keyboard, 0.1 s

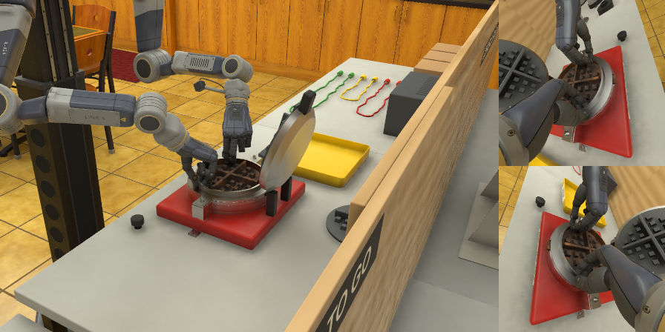R -108 596 1031, 0 100 0, 86 0 51, 0, tips 16 40 124, 24 53 125, 6 53 125, -10 41 57, -22 41 52. L -35 595 1164, 0 100 0, -1 0 100, 0, tips 16 -42 124, 23 -54 125, 7 -54 124, -9 -41 57, -21 -40 52. Base. Camera 1484, 1 47 88, 100 -3 0

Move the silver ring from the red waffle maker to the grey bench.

R> r6 w1 ring 0 1 -1 L> d1 r7 ring -1 -1 -1
